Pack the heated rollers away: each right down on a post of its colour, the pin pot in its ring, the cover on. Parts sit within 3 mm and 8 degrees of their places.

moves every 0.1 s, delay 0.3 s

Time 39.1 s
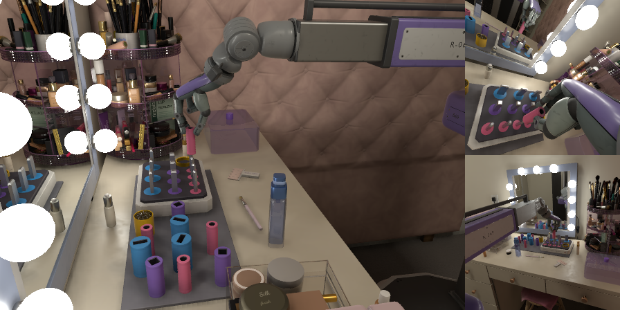C523 R477575450498600503410497542013t515535622i524563623m506561623r492528565l483531557e530526443

R500525501
R501521501
R501514501
R501508501
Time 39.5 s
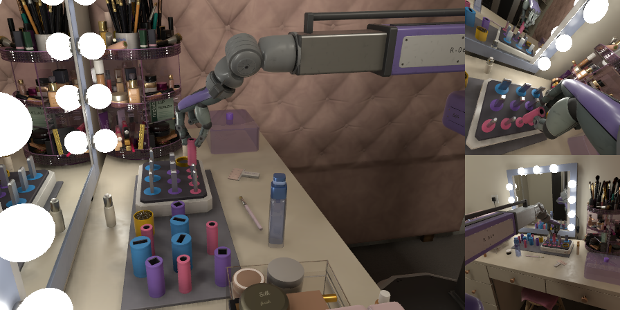C523 R477582450498600505410496542013t515535622i524563623m506561623r492528565l483531557e530532443

hold
hold
Rt502517493m499489495r500501498
hold
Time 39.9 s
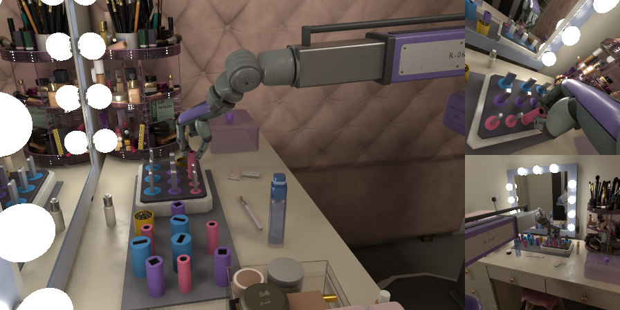C523 R477589450498600505410496542013t515535622i524563623m506561623r492528565l483531557e530538443

hold
R501500501t501509497i499495499m500495498r500500499
Rt499500500i501500500m500501500r500499500
Rt499500500i500501500
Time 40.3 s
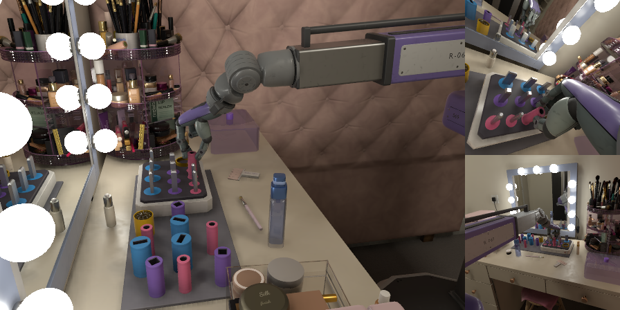C523 R477589450498600505410496542012t516534622i524563623m506561623r492529564l483531557e530538443

Rt499499500m500501500
Ri499501500m500501500
Rt500499500i500501500m500501500
R500498501t500495500i500505500m500505500r500500501
